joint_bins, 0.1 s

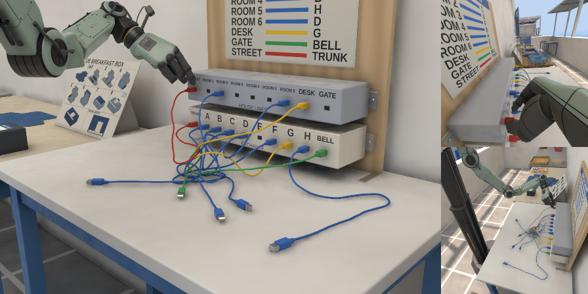R joints -9 32 76 -54 -104 132, 718 -101 201, 52 -37 -77, -58 -82 0, 11, tips 18 36 148, 20 79 150, 8 54 77, -13 50 71. Torso joints 757. Base. Camera -422 -690 366, 88 38 -27, 39 -92 -2

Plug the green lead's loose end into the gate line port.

130 128 135 127 123 113 35 128 128 128 128 126 128 128 128 129 128 128 129 128 128 128 128
